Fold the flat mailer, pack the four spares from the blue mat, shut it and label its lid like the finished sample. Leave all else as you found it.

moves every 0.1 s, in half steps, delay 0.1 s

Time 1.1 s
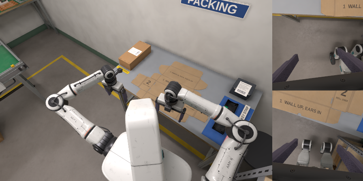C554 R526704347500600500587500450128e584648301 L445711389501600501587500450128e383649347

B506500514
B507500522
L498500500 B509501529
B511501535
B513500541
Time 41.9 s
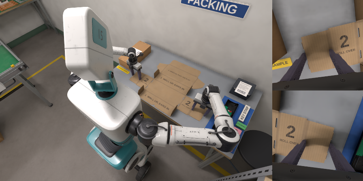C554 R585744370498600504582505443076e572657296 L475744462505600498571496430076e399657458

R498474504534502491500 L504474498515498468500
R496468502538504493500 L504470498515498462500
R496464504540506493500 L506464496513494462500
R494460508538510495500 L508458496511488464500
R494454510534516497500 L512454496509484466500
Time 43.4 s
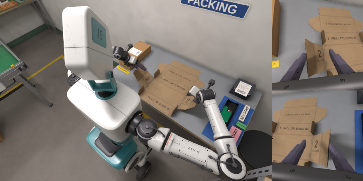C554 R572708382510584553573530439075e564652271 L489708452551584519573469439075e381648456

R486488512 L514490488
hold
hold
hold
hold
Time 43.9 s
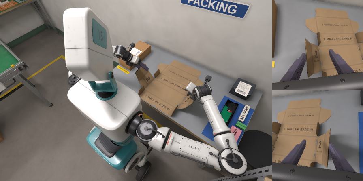C554 R569705385510584553573530439075e566651274 L492706449551584519573469439075e386647457

R525522481 L482520514500500502500
R549544459498498498500 L461542531502500504500
R557564452490498498500 L449564541500502510500
R555570453482498498500 L445574545498504518500
R551558457476496501500 L451558543493504524500
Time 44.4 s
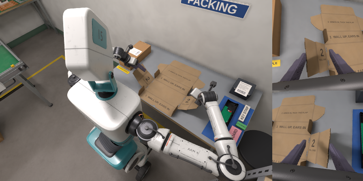C554 R577714378510586551574528439075e563653269 L485714454548586519574472439075e379651455

R541526465472494505497 L461524531489506526493
R522472487480496505500 L490464506492504518500
R506432512488498502486 L522420483498502506470e536460507
R499444548486500500500 L561440452
R498478580480500501488 L594484429500500500460
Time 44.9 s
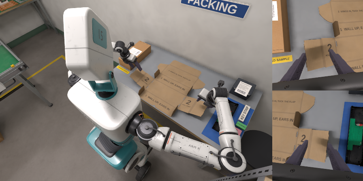C554 R586714372506594534576518437061e567651276 L480713459534593512575481437075e382647456

R499500596478498501500 L610508421500498502468
R497504596478498501488 L610510419500500500472
R495504594478498501500 L606512417496500496500e620498487
R495508594478498499493 L604522419492500494495
R490522590482498500500 L600540421486502490500
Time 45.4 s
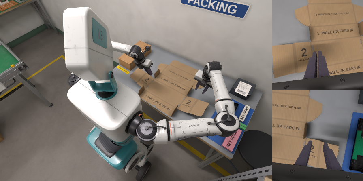C554 R585712397503599514576507436037e572647313 L508712438534593511576480438004e415645457

R484536582488500500500 L596556423478504483500
R480544561494500498500 L590566426474504481500
R483544542 L586568428473504481500
R491528520 L574560438476502481500
L555546455482502484500
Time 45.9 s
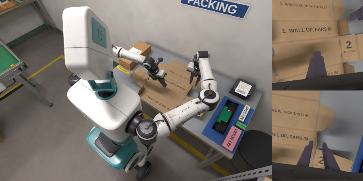C554 R580721416503600503577499436030e564650339 L533727417545589492570460441000e434659451

L531526477490502490500
L510508494
hold
hold
hold
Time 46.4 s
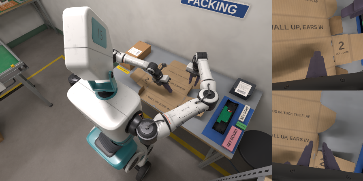C554 R580722416504600504577500436030e564651340 L541734410551585485567450444000e437666448

hold
R500522500 L510524492
R502544502 L518546486
R504556502 L514550486
R504554502 L506542494
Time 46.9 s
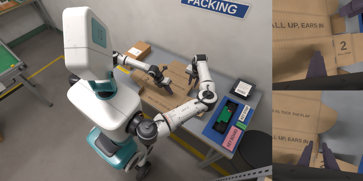C554 R580728417504600504577500436030e564653340 L544740409551585485567450444000e440669446

R502544502 L502532498
R500532502 L500526500
R502520502 L498526502
hold
hold
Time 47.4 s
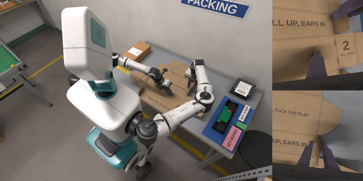C554 R580737417504600504577500436030e563658342 L544743408552584484566449445000e440672445

R502500502500500500494
hold
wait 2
R502502500500500502494
hold
R502502500500500500494
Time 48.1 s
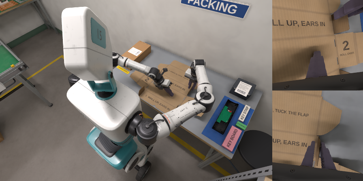C554 R580737417503600504577500436018e563658341 L544743408552584484566449445000e440672445

hold
R502502502500500500496
hold
R502502500500500500497
hold
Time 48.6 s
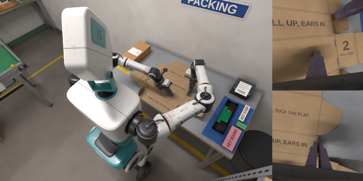C554 R581736417504600504577500436003e563658341 L544743408552584484566449445000e440672445

hold
hold
R500498500504500496500
R500492496510500492500e517484464
R496486492518500486500
R492482488525500481500
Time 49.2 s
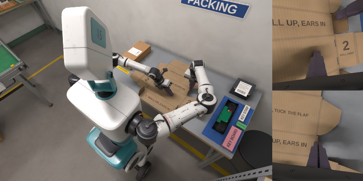C554 R580736416508599508577499436002e565657338 L544743408552584484566449445000e440672445

R488478482529500477500
R483476476529500477500
R475478469520500485500
R467484465510498492500
R465490463504498498500
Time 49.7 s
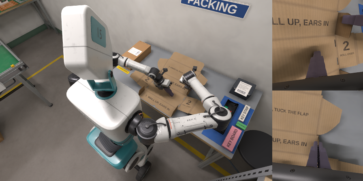C554 R577730411529590534576500435003e572654317 L544743408552584484566449445000e440671445

R463498461502496500500
R463506461
R463514463
R465524465
R467530465
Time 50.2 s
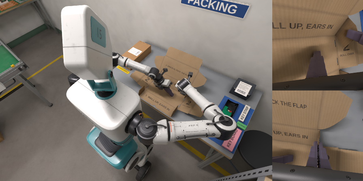C554 R570729402532586539576500435003e572654307 L544743408552584484566449445000e440671444

R471536469
R475536475
R482530484
hold
hold
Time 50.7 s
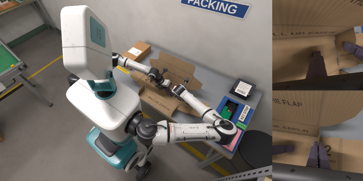C554 R564733396532587538576500436003e572656304 L544743408552584484566449445000e440672444

hold
R496516498494498504528
hold
hold
hold
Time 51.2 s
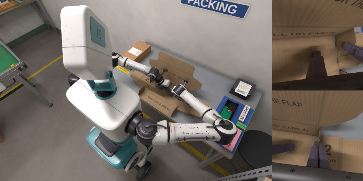C554 R564733396532587538577500436002e572656304 L544743408552584484566449445000e440672444

hold
hold
R502498500
R494476492
R483452478
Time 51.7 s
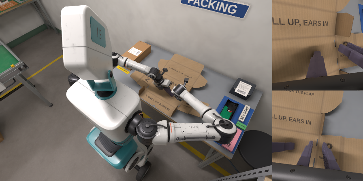C554 R563734396530588536577500436031e572656305 L544743408552584484566449445000e440672444

R467438459496500504500
R454438443492502508500
R440460426486502512500
R430484416480502515500
R428498414477502519500
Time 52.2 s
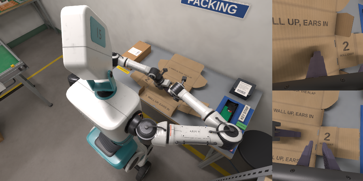C554 R552720383526591532577500436031e572651297 L544743408552584484566449445000e440672444

R434504420477502519500e496490486
R455528445484502514500e498500496
R479554473490500508500e502514502
R498566496
R508562508
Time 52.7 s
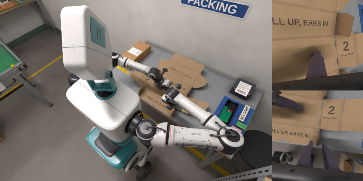C554 R538725366515597517576500435031e571651293 L544743408552584484566449445000e440672444

R508552508
R508540506
R506522504
hold
R502502502
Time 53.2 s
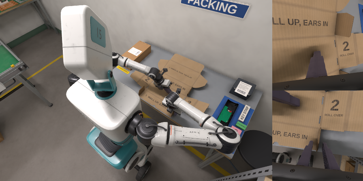C554 R539737367514598516576500435031e572656296 L544743408552584484566449445000e440672444

R502502502500500500494
hold
hold
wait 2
R502502500500500502494
hold
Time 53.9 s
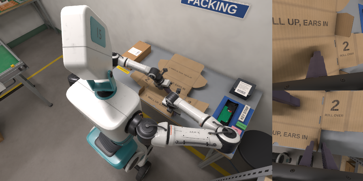C554 R539737367514598516576500435018e572656296 L544743408552584484566449445000e440672444

R502502502500500500494
hold
R502502500498500500496
R502502500
R502502502500500500497
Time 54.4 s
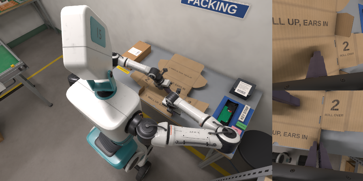C554 R539737367514598516576499435007e572656296 L544743408552584484566449445000e440672444

hold
hold
hold
R502502500500500500497
hold
hold
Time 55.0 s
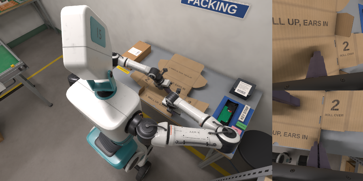C554 R539737367514598516576500435002e572656296 L544743408552584484566449445000e440672444

R502500500500500500504
R502500502498500502500
R506496502494500506500
R508492506488500510500
R512488508482500514500
R514484512478500517500
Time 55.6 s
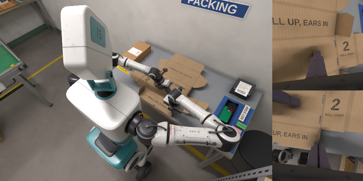C554 R540735368508599509576500435002e572655297 L544743408552584484566449445000e440672444

R520480519471500523500
R523478525469500525500
R527478533475502521500
R531482539482502516500
R535488543486502514500
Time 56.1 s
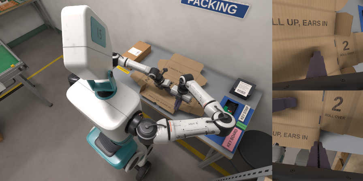C554 R544731372485597481576500435003e572653311 L545743408553584485566448445000e441672444

R537494547488502512504 L492526498
R537502547488504510500e486500564
R533512545490504508500
R531520541496504504500
R529528539
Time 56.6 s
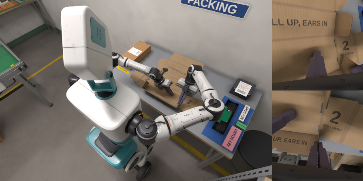C554 R552730381472590466577500436003e569654329 L545743408553583485565448445000e441672444

R525532533
R519532527504502494500
R512524518
L492526498500500506500
hold
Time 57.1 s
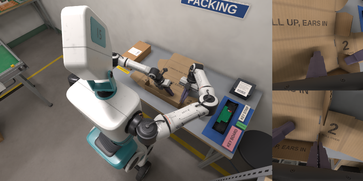C554 R556733386472590466577500436003e566657336 L545743408553583485565448445000e441672444

R502512504
L490522500
L482498504
L472470509500498506510
L461436519498490506507
L457410527496476506519
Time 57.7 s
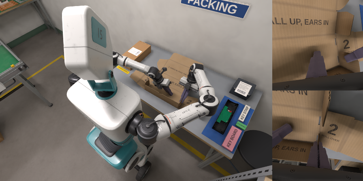C554 R556734387472590467576500435003e566657336 L542740409551585485567450445000e439670446

L445422537492452512500
L437442544488430518534
L435458548485418520500
L435466548485416520540
L437470548485416520540
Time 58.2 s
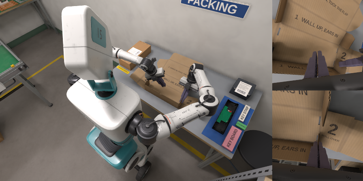C554 R556734387472590467576500435002e566657336 L527722419545589502589456489004e430658452

L437470550485414520540
L435472550485414520540
L437476548487418520540
L439510546492438516528
L445542543494462510500
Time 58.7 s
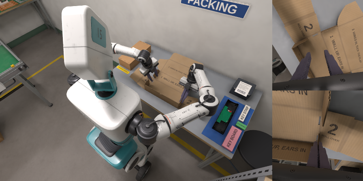C554 R556734387472590467576500435002e566657336 L509714432520597516573474563044e428652454

L465550527496482504500
L490540510500494502500
L502530500
L502524498
L502524498
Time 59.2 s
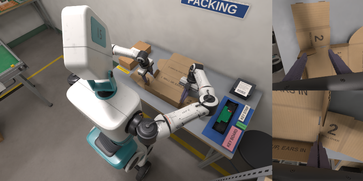C554 R556734387472590467576500435002e566657336 L501722438513598516562479576070e423656455

hold
hold
R500510502502500498528
hold
hold
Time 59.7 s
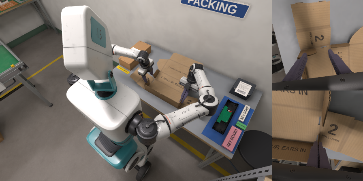C554 R556734387472590467576500436002e566657336 L501722438512598515562480576069e423656455

hold
R502508500
hold
R506488506
R512464512
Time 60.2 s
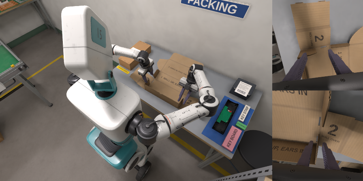C554 R556735387473591468576500435030e566657336 L501723438512598515562480576069e423656455

R519440523
R527426531502500496500
R539434547512500488500 L502522498
R552462565527498477500 L504522500
R562488576537498469500
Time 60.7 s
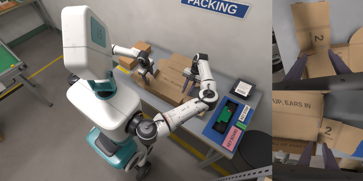C554 R564718396479594475576500435030e565650339 L501723438512598515562480576069e423656455

R564500578541498467500 L502522498
R554514567535498471500
R537536545523498481500
R521552525512498490500
R510558510
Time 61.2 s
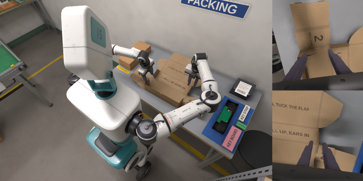C554 R577722412503600503578500437030e566649336 L502723439512598516562480576069e423656455

R504554504e500514504
R502544504e498512506 Le498502500
R502528504500500500492
hold
hold
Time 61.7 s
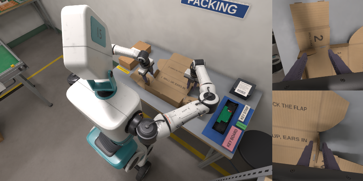C554 R578733413503600504578500437030e565653337 L502723439512598516562480576069e423655455

hold
R500502500500500500492
hold
R502502500500500500494
hold
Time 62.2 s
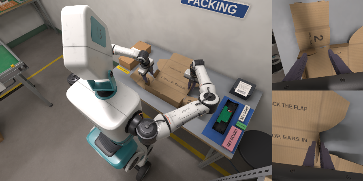C554 R578733413504600504578500437007e566653337 L502723439512598516562480576069e423655455

R500502500500500500497
hold
hold
hold
R502502500498500500497
hold
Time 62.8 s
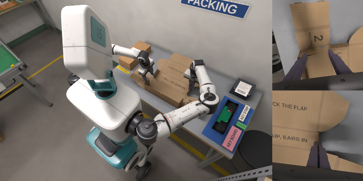C554 R578733413504600505578500437002e566653337 L502723439512598516562480576069e423655455

hold
R498496494514500488500
R494490488531500475500
R490490484537500469500
R490492482537500469500
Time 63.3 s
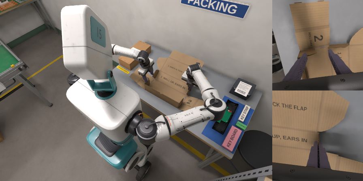C554 R576732412517597520578500437002e569652328 L502723438512598516562480576069e423655455

R489494480539500467500 L500522498
R487498478539500467500
R487502478535498471500
R485506480529498477500
R483512478518500486500
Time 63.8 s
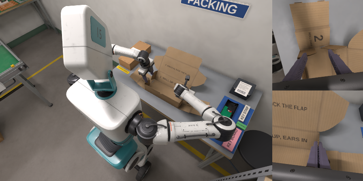C554 R572730406543574552578500437002e572656307 L502723439513598515562480576069e423655455

R479518475
R477528475
R473536475
R471544473
R475546475
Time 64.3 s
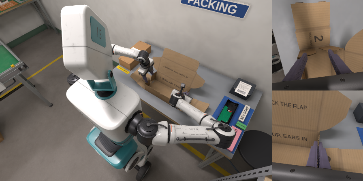C554 R569731401549565558576500436003e572661302 L502723439513598516562480576069e424655455

R480540483490496508500
hold
hold
hold
L500526498496502504500
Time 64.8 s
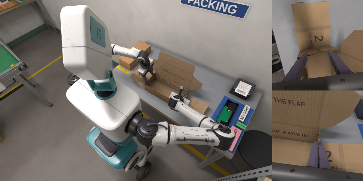C554 R567733399548566558577500436002e571662300 L502723438513598516562480576069e423655455

L500528498490502510500
L502532500486502514500
L502534500482502516500
L500534500484502514500
L500532498488502510500
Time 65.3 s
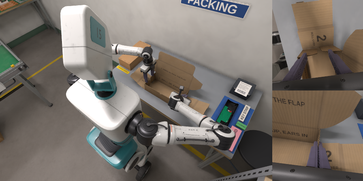C554 R567733399548567557577500436002e571662300 L502724438501600502564498577069e427656454

L500532500
hold
hold
R496510500
R498498500494498506520
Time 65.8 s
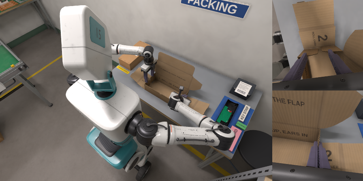C554 R567734398548567557577500436002e571662300 L502724438500600499564501577069e429657453

R500496500
R500496502
hold
hold
hold
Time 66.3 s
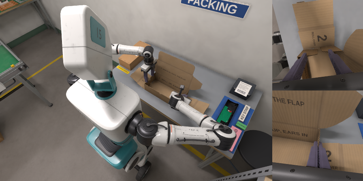C554 R566733398546569556577500437002e572661300 L502724439500600500564500577069e429657453

hold
hold
R502496502
R496458494
R490418486
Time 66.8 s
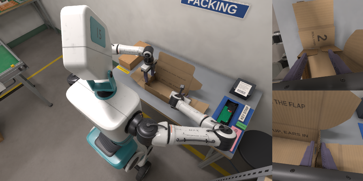C554 R566731398546569556577500437022e572660300 L502724438500600500564500577069e429657453

R495406474496500506500
R509420462492502514497
R536460443483506528500 L498532498
R558498426477508539500 L496532498
R568514420475510547500
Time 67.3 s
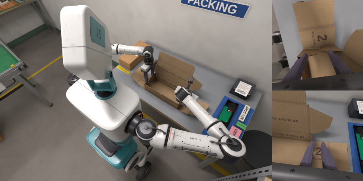C554 R570712386536580548575506434022e570650285 L502724438500600500564500577069e429657453

R568518420475510549500
R566520420473510547500
R566522420473508545496
R564526422475508545500e506494518
R556534429477508543500e513494534
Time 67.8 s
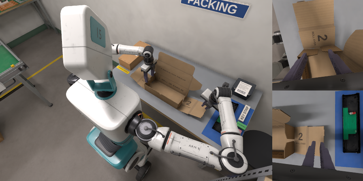C554 R588716363499597526563520425015e566649274 L502724438500600500564500577069e429657453

R531562461483506530500
R504590492492504514500
R492590508496502504500
R490572512
R496540510
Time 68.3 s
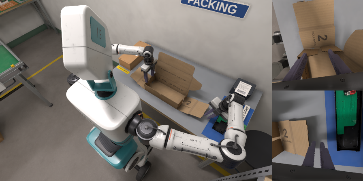C554 R592735357481597516556524421015e569652282 L502724438500600500564500577069e429657453

R500514504
R502502502
hold
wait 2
R502504504
R504504506
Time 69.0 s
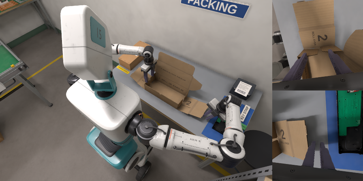C554 R591738357482597516556524421015e569653283 L502724438500600500564500577069e429657453

R504504504
hold
hold
R490470506502500502511 L496532498
R476438511504500506523 L496534496
R471428519506500508500
